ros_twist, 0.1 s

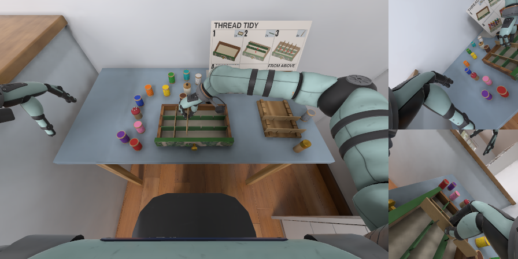R 469 27 77, 0 8 -100, -1 100 8, 0, tips 13 33 104, 17 44 106, 3 44 105. L 339 323 258, 0 0 -100, -100 0 0, 81, tips 13 10 103, 18 -89 104, 3 -89 105. Base. Head 0 52. Camera 132 1 531, 51 0 -86, 0 -100 0

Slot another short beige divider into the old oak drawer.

right_twist: {linear: {x: -0.004, y: 0.001, z: -0.015}, angular: {x: 0.07, y: -0.04, z: 0.08}}
right_gripper: {position: 0.000}
right_thumb: {thumb_x: 0.000, thumb_y: 0.000, thumb_z: 0.000}
right_index: {index_x: 0.000, index_y: 0.000, index_z: 0.000}
right_middle: {middle_x: 0.000, middle_y: 0.000, middle_z: 0.000}
left_twist: {linear: {x: 0.000, y: 0.000, z: 0.000}, angular: {x: 0.00, y: 0.00, z: 0.00}}
left_gripper: {position: 0.081}
left_thumb: {thumb_x: 0.000, thumb_y: 0.000, thumb_z: 0.000}
left_index: {index_x: 0.000, index_y: 0.000, index_z: 0.000}
left_middle: {middle_x: 0.000, middle_y: 0.000, middle_z: 0.000}
cmd_vel: {linear: {x: 0.000, y: 0.000}, angular: {z: 0.00}}
head: {pan: 0.00, tilt: 0.00}
